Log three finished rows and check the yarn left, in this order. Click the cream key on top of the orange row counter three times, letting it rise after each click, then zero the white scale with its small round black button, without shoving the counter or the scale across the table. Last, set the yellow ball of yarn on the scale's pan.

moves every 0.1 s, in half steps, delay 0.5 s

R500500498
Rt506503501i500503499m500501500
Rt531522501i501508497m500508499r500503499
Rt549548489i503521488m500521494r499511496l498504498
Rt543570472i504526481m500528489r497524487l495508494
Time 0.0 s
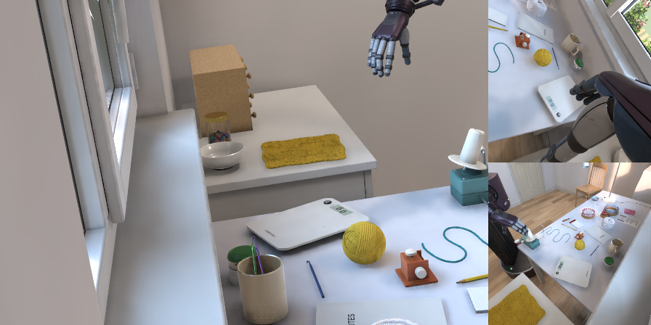C519 R570599682500600500437500423081t513490603i518589604m503590605r489590602l476588586e637540736

Rt510575460i504523481m500525486r496526483l492513488
Rt488554469m500518487l492512488
Ri501504496m500508493l495506494
Rt491508496i499500500m500501499r500502498l497503497
Rt495495505i494480515m500481511r500491508l499499501
Rt493482510i492451523m500438512r502458517l502481510
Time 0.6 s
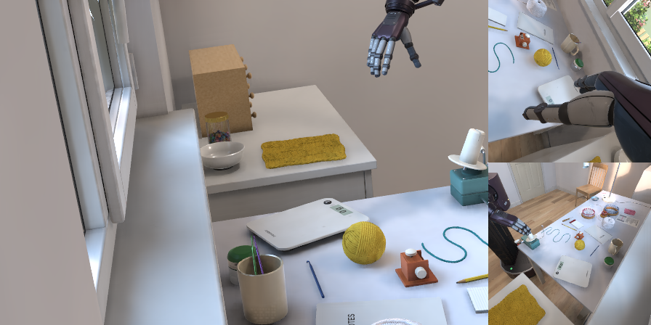C519 R570599682500600500437500423064t562532595i520607594m503609600r488602598l475590584e637540736

Rt485471509i494434516m501417483r505424499l509447506
Rt475464500i498448505m502436465r506427466l513437481
Rt477470495i500471498m502471466r504458455l510456464
Rt483479494i501484496m501494485l507484469
Rt493491497i501491498m500498494
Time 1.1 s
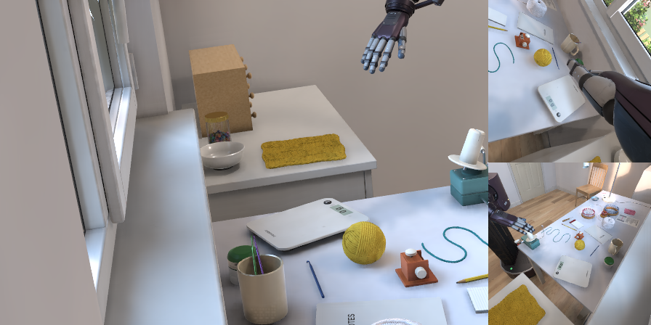C519 R570599682500600500437500423021t550584566i520613590m503621592r486618586l467600576e637540736

Rt496497498i500495499m500500495l501500496
Rt499498500l500500498
R497500494496500502500t499499499
R487500487488498503500t499499499
R474502477477496506500i500501500e476532516
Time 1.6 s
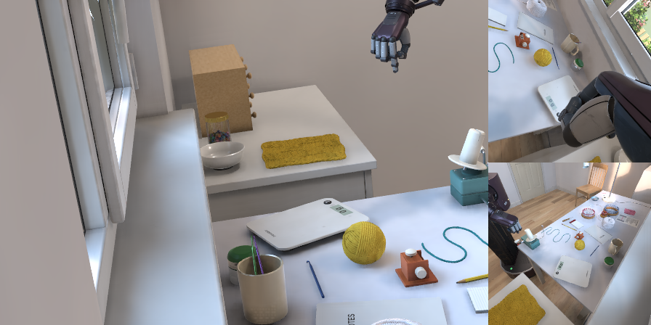C519 R570599682500600500437500423000t522541570i514544606m505537567r492534558l481533555e637540736

R462502472467496509500e468542519
R451502465461498510500e462554522
R440502460454502514500e452570523
R428506459452506516500e446580519
R416510456450510517500e437592510
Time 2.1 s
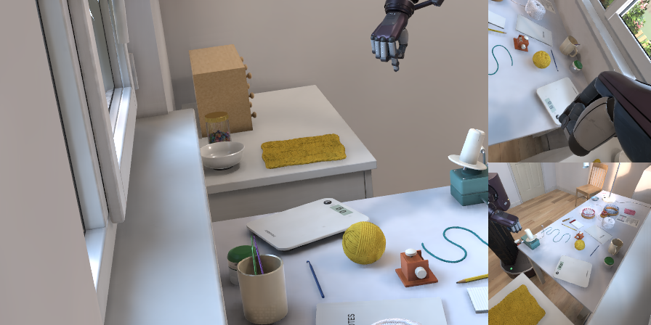C519 R569599681499600496437497423000t518537568i515540604m505537562r492534556l481532550e636542738

R408516453450516517500e432600499
R402526448452522514500e429606487
R399540442459528510500e424610471
R400556432467532505500
R407570417476534498500
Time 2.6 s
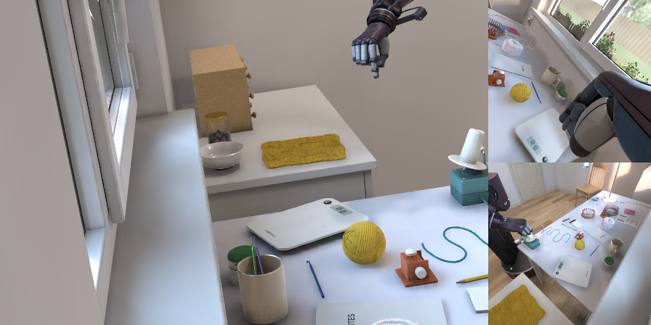C519 R555599671490592462439464429000t518537567i515540604m505537562r492534556l481532550e626556742

R421584400487534491500
R441594382497530486500
R465594364510522479500
R490592352520514476500
R517584345527504474500e461544366
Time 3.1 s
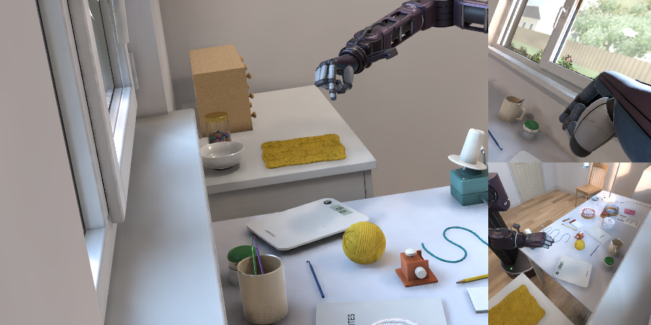C519 R530607657472571435433437461000t518537567i515541604m505537562r492534556l481532550e608582737

R543574345533496475500
R560554355540490478500
R569528366546484482500
R578508383548478484500
R584496398546472486500
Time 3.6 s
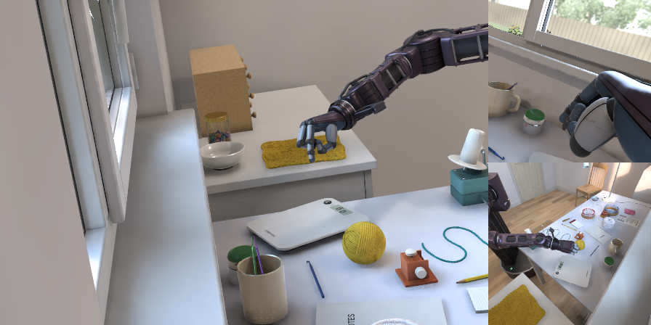C519 R517630627469575442418448476000t518537567i515541604m505537562r492534556l481532550e592601710

R582488415539472490500
R577484435533474491500
R567482450529476493500
R552482465522480496500
R536486477514486497500
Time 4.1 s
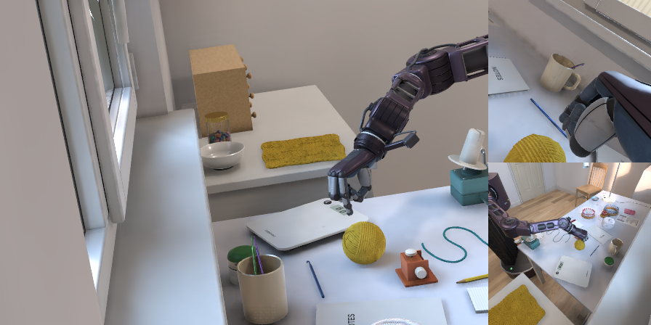C519 R532643593489595470415476454000t518537567i515541604m505537562r492534556l481532550e588603677

R519494490
R508496497502498498500
hold
hold
hold
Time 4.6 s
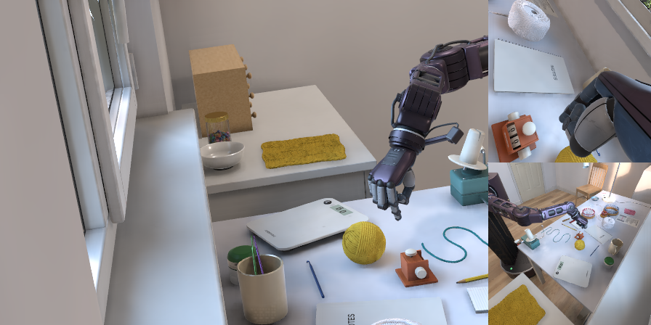C519 R551640578499600497426497432000t518537567i515541604m505537562r492534556l481532550e592598659

hold
hold
R504498500
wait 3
R504512500
R504528500
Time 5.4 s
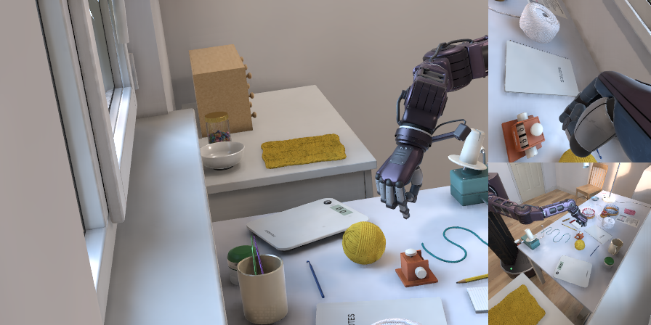C519 R553639577500600500428500430000t518537567i515541604m505537562r492534556l481532550e592597657

R506542499e502516500
R506548499e502516498
R504546498
R504542500
R504540500
R502536500
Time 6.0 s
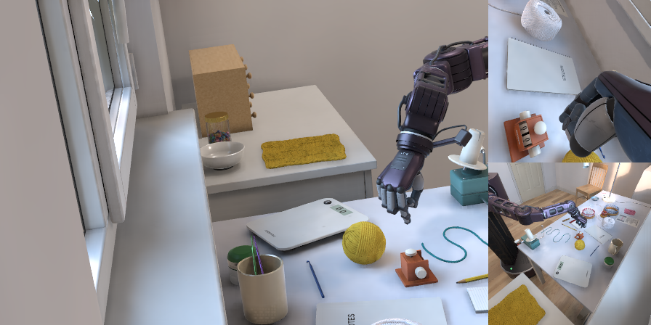C519 R553643577500600500428500430000t518537567i515541604m505537562r492534556l481532550e592598657

R502524500
R502504500i499503501
R504488502i499503501
R502474502
R502476500
